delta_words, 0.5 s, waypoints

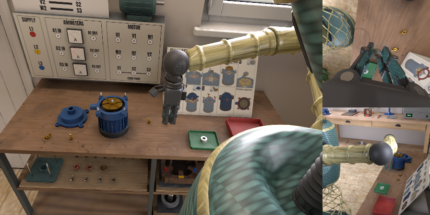R 73 580 685, -1 100 0, -2 0 100, 24. Base. Camera 693, 5 62 79, 100 -7 0

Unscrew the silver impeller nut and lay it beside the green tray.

R right 27 down 88 near 5 cw 1 close 24 B500500500
